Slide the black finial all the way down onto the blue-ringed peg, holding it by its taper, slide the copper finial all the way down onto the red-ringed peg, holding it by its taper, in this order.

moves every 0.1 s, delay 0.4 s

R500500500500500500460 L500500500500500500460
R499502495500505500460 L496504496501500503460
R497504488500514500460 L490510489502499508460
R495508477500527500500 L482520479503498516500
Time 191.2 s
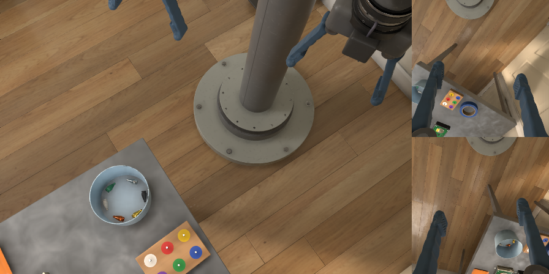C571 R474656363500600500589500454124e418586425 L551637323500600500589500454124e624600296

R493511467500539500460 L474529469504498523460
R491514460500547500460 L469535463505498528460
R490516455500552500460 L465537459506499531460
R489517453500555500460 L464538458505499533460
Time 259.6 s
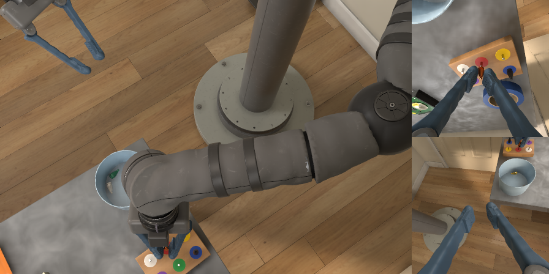C571 R447668346557570458440501420022e412629456 L482704261500594466600500501010e561622300

L500506500
L500506501
L500507500
L500506500
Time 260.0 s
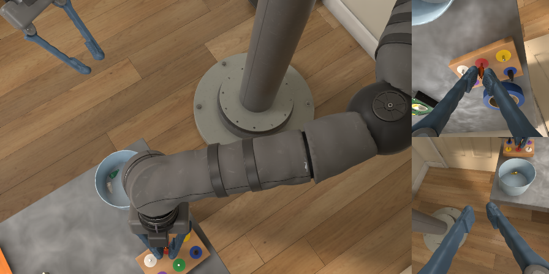C571 R447668346557570458440501420022e412629456 L482704261500594466600500501010e561622301

L500506500
L500504500
L500500500
hold
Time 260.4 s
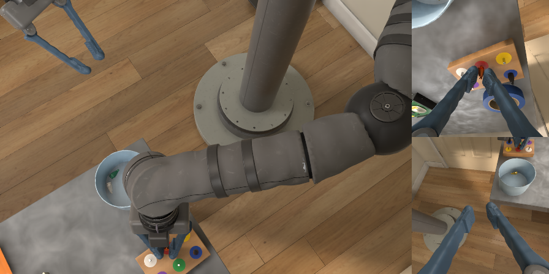C571 R447668346557570458440501420022e412629456 L482706261500594466600500501010e560623301

hold
hold
hold
hold
L500500500500500500513
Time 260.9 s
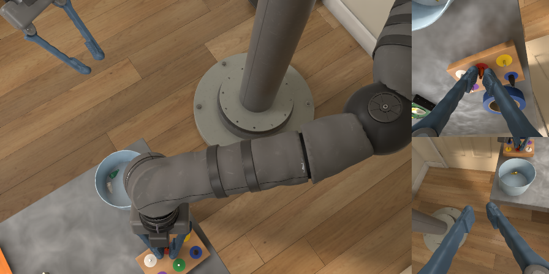C571 R447668346557570458440501420022e412629456 L482707261500594466600500501010e560624301

hold
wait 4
L500490500
L500478500500500500537
L500464499
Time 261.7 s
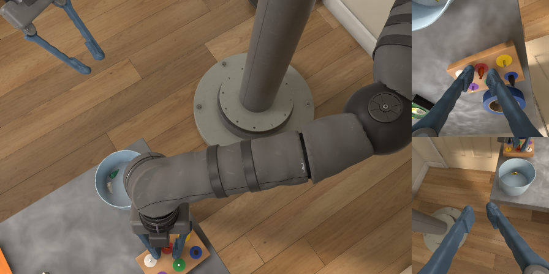C571 R447668346557570458440501420022e412629456 L482707261500594466600500501023e560624301

L500454500
L500446503
L500442508
L501445516
L500451524
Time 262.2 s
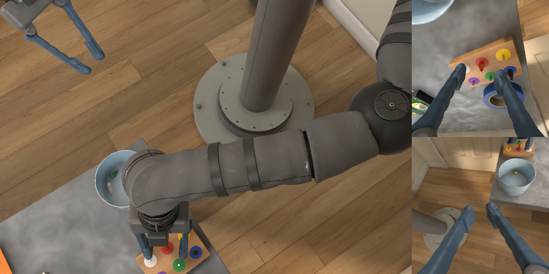C571 R447668346557570458440501420022e412629456 L482702261500594466600500501059e561621300

L500463526
L500473522
L501485514
hold
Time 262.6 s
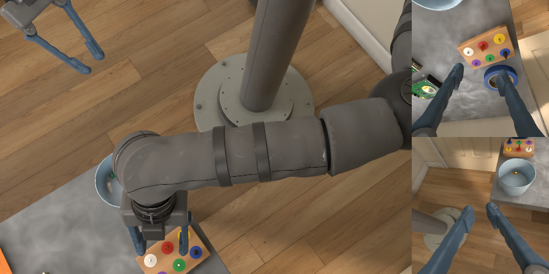C571 R447668346557570458440501420022e412629456 L482684263500594466600500501060e563609299

hold
hold
hold
hold
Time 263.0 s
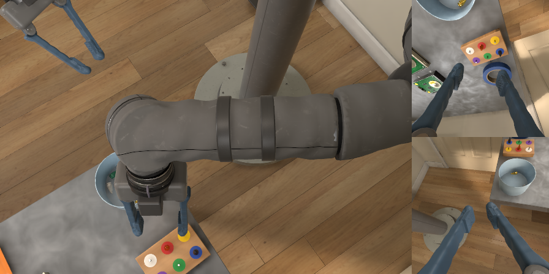C571 R447668346557570458440501420022e412629456 L482674270500594466600500501060e565602299

hold
hold
hold
hold
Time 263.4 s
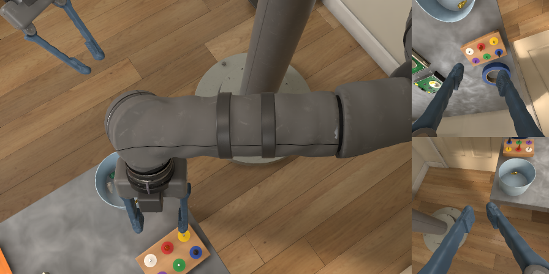C571 R447668346557570458440501420022e412629456 L482673271500594466600500501060e565601299

hold
hold
hold
hold
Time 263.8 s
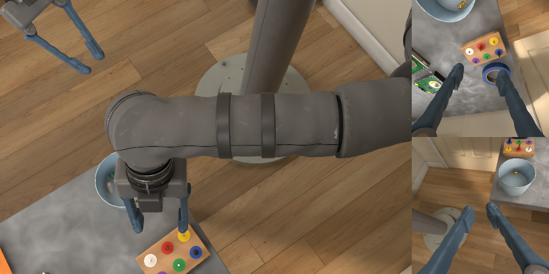C571 R447668346557570458440501420022e412629456 L482673271500594466600500501060e564601299

done
